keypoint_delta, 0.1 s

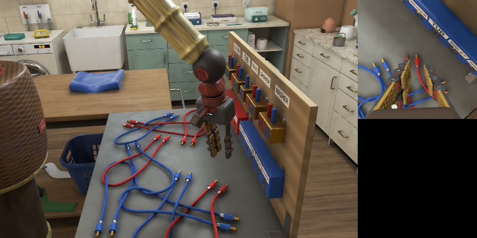R 106 501 818, 15 97 20, 79 0 -62, 29. Base. Camera 664, -2 44 90, 100 4 0

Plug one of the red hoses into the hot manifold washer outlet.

R499507499 B500500500
